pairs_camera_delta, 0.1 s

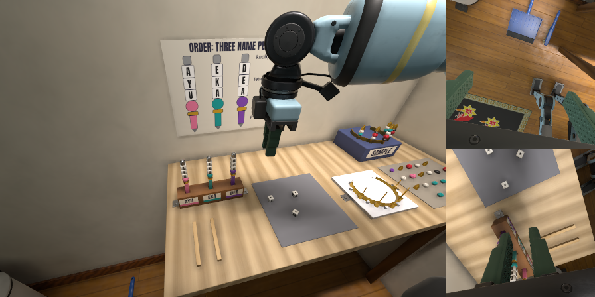R 103 -3 401, 0 81 59, 3 59 -81, 21. L -471 102 232, 0 81 59, 95 -18 25, 110. Base. Head -18 36. Camera 465, 0 -81 -59

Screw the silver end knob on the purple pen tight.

R: position x=+12 y=+2 z=-11 rotation rx=-0.3 ry=+0.3 rz=-0.1 | L: position x=+0 y=+0 z=+0
